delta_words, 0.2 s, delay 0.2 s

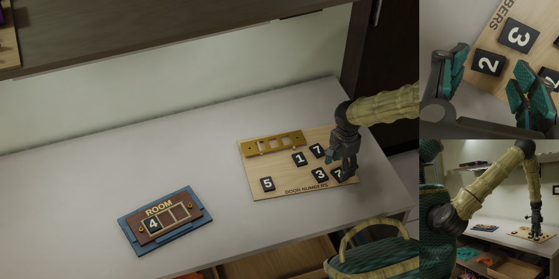R 354 1591 1244, 0 100 0, -49 0 87, 64. Camera 2471, -2 76 65, 100 3 0

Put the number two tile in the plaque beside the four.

R right 1 down 23
